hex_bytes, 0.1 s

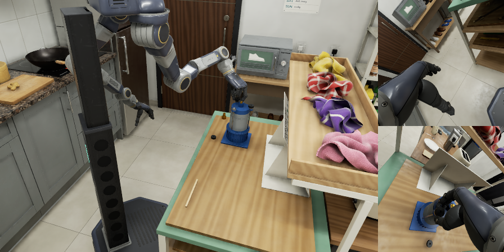R 258 626 1267, 0 100 0, 82 0 -58, 20, tips 15 29 124, 24 63 125, 6 64 126, -10 42 56, -22 42 51. L -251 858 1423, 0 100 0, -72 0 -70, 96, tips 15 12 123, 21 -106 124, 4 -106 125, -13 -107 122, -28 -104 102. Base. Camera 1655, 1 53 85, 100 -2 0

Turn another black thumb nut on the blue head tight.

7F87FF7FC7FD801810F2E800800800800800800800800800800800800800800800800800800800800800000800800800800800800800800800800800800800800800800800800
